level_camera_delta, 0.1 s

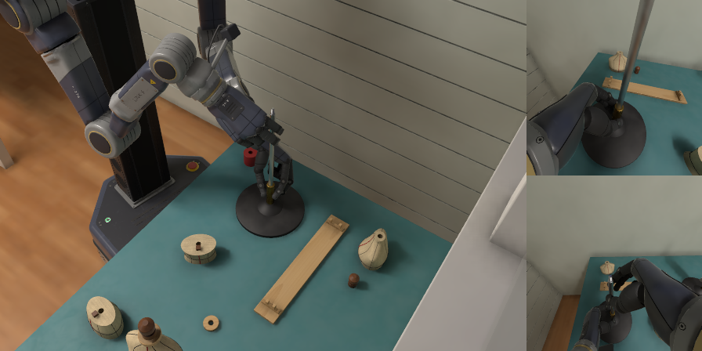R 20 720 726, 47 81 34, 59 0 -81, 13, tips 15 33 124, 24 61 125, 6 61 125, -10 40 63, -21 40 57. L 23 928 732, -11 75 -65, -99 -1 15, 10, tips 16 -34 124, 24 -59 126, 7 -60 125, -9 -40 59, -21 -40 54. Base. Camera 989, 1 77 64, 100 -1 0

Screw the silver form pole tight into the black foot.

R500499500501478499499t500500500i500500500m500500500r500500502l501499502 L502501499499529499490t501483495i498509497m500507497r500499498l500499499 B500500500
